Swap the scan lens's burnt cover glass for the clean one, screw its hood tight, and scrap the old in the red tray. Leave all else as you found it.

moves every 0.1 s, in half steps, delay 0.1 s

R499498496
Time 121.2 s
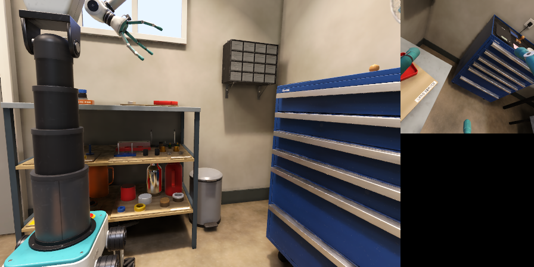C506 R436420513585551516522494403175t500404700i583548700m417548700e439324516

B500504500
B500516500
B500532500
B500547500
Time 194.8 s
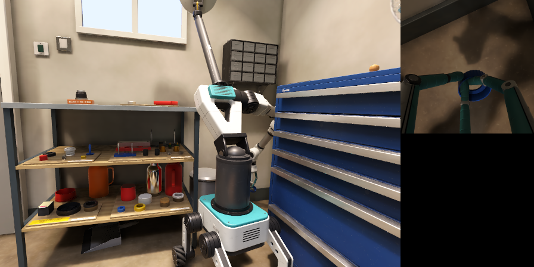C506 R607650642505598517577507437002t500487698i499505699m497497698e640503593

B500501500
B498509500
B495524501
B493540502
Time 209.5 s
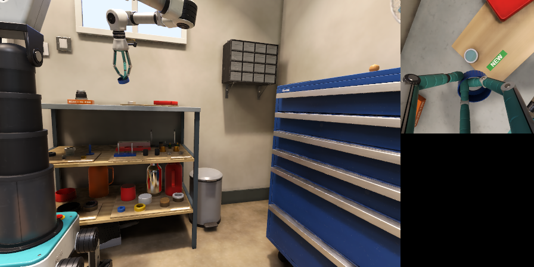C506 R391454542498592540518540410004t500486698i496506699m497496698e479392484

B502529496
B502522497
B501515498
B500508498
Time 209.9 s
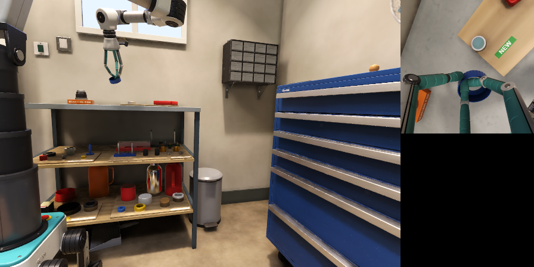C506 R381454540498592540517540410004t500486698i496506699m497496698e467392481

hold
hold
hold
hold
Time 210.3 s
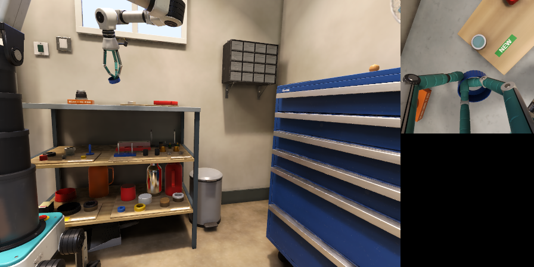C506 R381455540498592540517540410004t500486698i496506699m497496698e466392480

hold
hold
hold
hold
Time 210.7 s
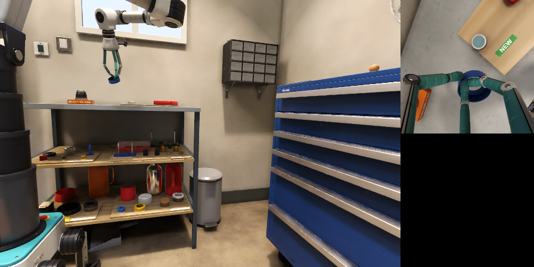C506 R381454540498592540517540410004t500486698i496506699m497496698e465392481

hold
R494498502504496505500
R492500507508492510500t500512496m515497494
R488500513510488515500
R485502516514486520500
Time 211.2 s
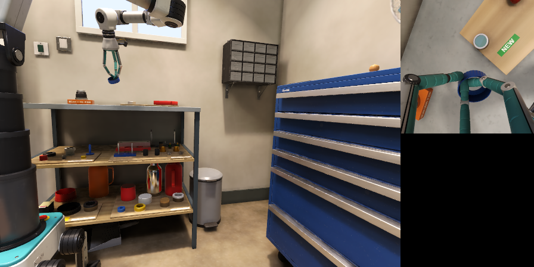C506 R380455541496591542517542411004t500486698i496506699m497496698e466392479

R482504521517482528500
R479506525521480533500
R480506527523480534500t500513495i487484491m517496493
R478506527524480536500t500516494i483482489m520494491
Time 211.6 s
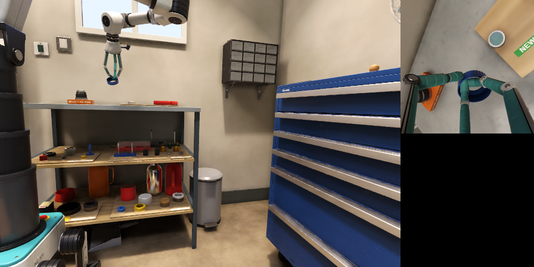C506 R376455545480585548519552416004t500486698i496506699m497496698e471391471

R477508530525482538500t500519493i480480486m524492489
R479512529527482539500t500522492i477478484m527489486
R480514527529484538500t500525490i473476481m531487483
R479516525528484536500t500527489i470475478m534486481
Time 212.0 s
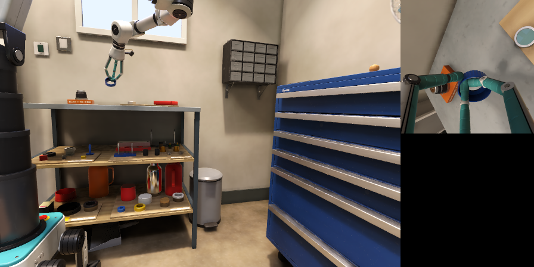C506 R372456550458572555515566426004t500487698i495505698m497496698e475390462

R478516521530486536500
R479518523532488535500
R482520521533492532500t500524490i474477481m531488483
R484520521532494529500t500526489i471475479m534486481e492512520
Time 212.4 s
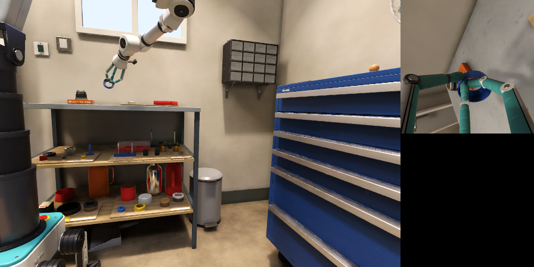C506 R367458555440552561507579439004t500487697i494505698m497496698e476391458

R477522513531496527500e488526524
R471520509532502524500t500523491i475477482m531488484e483546523
R472526506533512520500t500515495i484482489m521493491e481568518
R478526510533524515500t500511497i489485492m516497494
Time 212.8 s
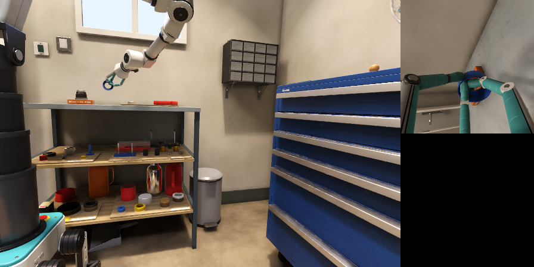C506 R364460559432530567495589454004t500487697i494506698m497496698e474395462

R481526511533532509500t500514495i486483489m520494491
R482528509532538499500t500518493i482481487m524492489
R483528506527540492500t500521491i478479484m527490486
R484528504522542485500t500524491i475477482m530488484
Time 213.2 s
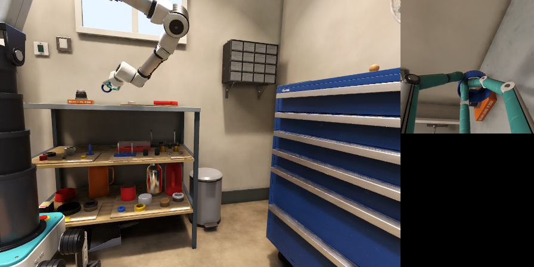C506 R362463562441513580484595473004t500487698i495506698m497496698e470409465

R484524502518542479500t500526489i471475479m534486481
R484524502512540474500t500526489i471474478m534486480
R485522499508538469500
R487522500505534466500
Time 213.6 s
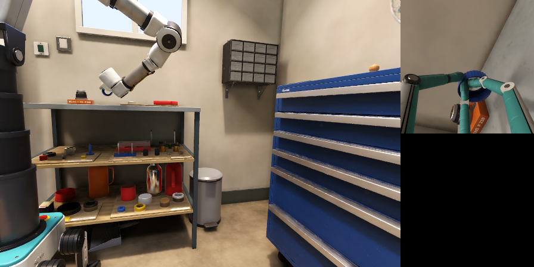C506 R361468564462509592489598486004t500488697i494506698m498496698e463423467

R489520498503532463500t500523491i475476482m531488484
R489518498501526463500t500519493i480480486m526491487
R490514497500522466500t500510497i490485493m516497494
R493510498500518470500
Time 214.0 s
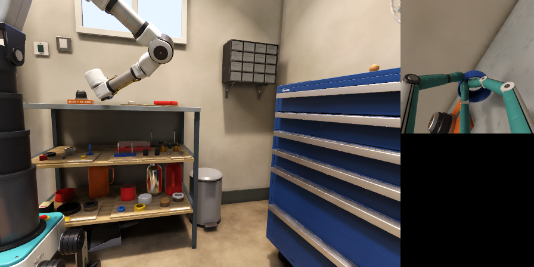C506 R360472565481513597507599488004t500487697i494506698m498496698e454434470

R496510500499514475500
R496512500499510479500
R496514500499508485500
hold
